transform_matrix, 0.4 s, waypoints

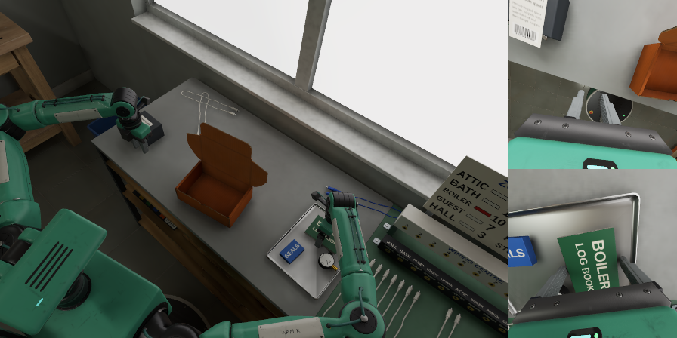R 636 -436 816, -1 0 -100, 98 -20 -1, 103. L 534 271 983, -1 0 -100, -5 -100 0, 32. Base. Camera 47 -413 1888, 54 26 -80, 47 -88 4
right matrix: 0.203 0.979 -0.008 0.636 0.979 -0.203 -0.002 -0.436 -0.003 -0.008 -1.000 0.816; gripper: 0.103
left matrix: 0.998 -0.055 -0.006 0.534 -0.055 -0.999 0.001 0.271 -0.006 -0.001 -1.000 0.983; gripper: 0.032
base: 0.000 0.000 0.000

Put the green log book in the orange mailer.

right matrix: 0.194 0.981 -0.008 0.636 0.981 -0.194 -0.001 -0.436 -0.003 -0.008 -1.000 0.814; gripper: 0.079
left matrix: 0.998 -0.054 -0.006 0.535 -0.054 -0.999 0.001 0.271 -0.006 -0.001 -1.000 0.983
